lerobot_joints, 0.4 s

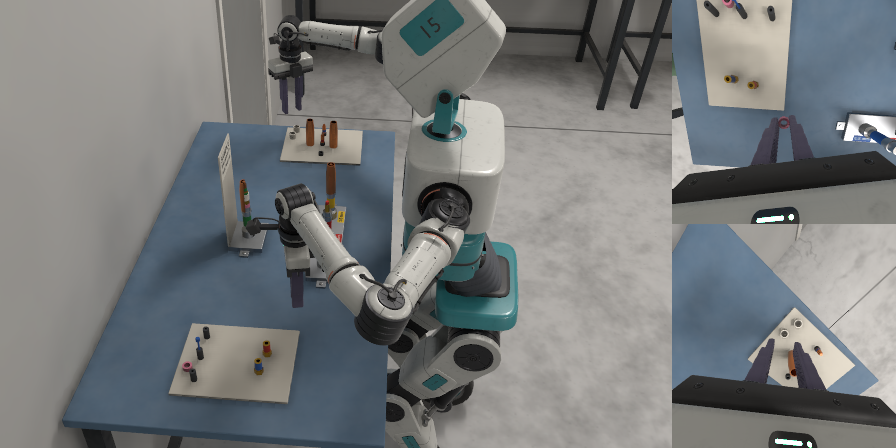R joints 110 52 -109 55 -78 94 -129, 545 -486 960, 0 0 -100, -76 -65 0, 35. L joints 106 77 -90 125 -79 101 -112, 343 328 953, 0 1 -100, 31 -95 -1, 20. Torso joints 305. Base. Camera 78 1370 2008, 13 -77 -62, -98 -18 1
{"right_j1.pos": 109.6, "right_j2.pos": 52.1, "right_j3.pos": -108.6, "right_j4.pos": 54.9, "right_j5.pos": -78.4, "right_j6.pos": 94.2, "right_j7.pos": -129.0, "right_grip.pos": 27, "left_j1.pos": 105.6, "left_j2.pos": 76.7, "left_j3.pos": -89.9, "left_j4.pos": 125.5, "left_j5.pos": -78.5, "left_j6.pos": 100.5, "left_j7.pos": -112.1, "left_grip.pos": 15, "t1.pos": 304.7, "forward.pos": 0.0, "left.pos": 0.0, "turn_left.pos": 0.0}

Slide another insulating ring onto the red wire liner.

{"right_j1.pos": 109.5, "right_j2.pos": 52.1, "right_j3.pos": -108.6, "right_j4.pos": 54.8, "right_j5.pos": -78.4, "right_j6.pos": 94.2, "right_j7.pos": -129.0, "right_grip.pos": 27, "left_j1.pos": 108.4, "left_j2.pos": 59.6, "left_j3.pos": -88.5, "left_j4.pos": 126.9, "left_j5.pos": -72.0, "left_j6.pos": 98.1, "left_j7.pos": -93.4, "left_grip.pos": 8, "t1.pos": 304.9, "forward.pos": 0.2, "left.pos": 0.0, "turn_left.pos": 0.0}
